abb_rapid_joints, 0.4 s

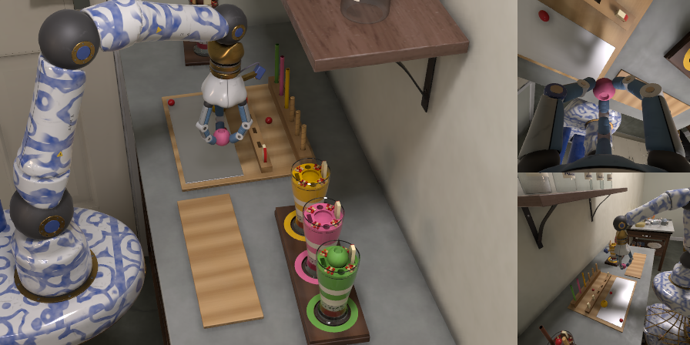R joints -18 12 7 101 -2 72 117, 420 166 965, -7 -3 -100, -2 -100 4, 30, tips 0 -22 147, 20 11 146, -21 12 146. Torso joints 424. Base. Camera 207 -1151 2053, 16 73 -67, 98 -21 0
MoveAbsJ [-18.4,11.8,7.3,101.0,-1.5,71.9,117.4], vmax, fine, tool0;
g_MoveTo 30.5;
Set_thumb [0.0,-22.3,146.7];
Set_index [20.2,11.3,146.2];
Set_middle [-20.9,12.3,146.2];
Set_torso [424.0];
Set_base [0.0,0.0,0.0];

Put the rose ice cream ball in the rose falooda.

MoveAbsJ [-9.2,9.2,0.0,96.8,-0.7,78.8,113.0], vmax, fine, tool0;
g_MoveTo 15.4;
Set_thumb [0.0,-17.9,145.3];
Set_index [15.9,7.9,144.2];
Set_middle [-15.2,8.7,144.0];
Set_base [0.0,0.1,0.0];
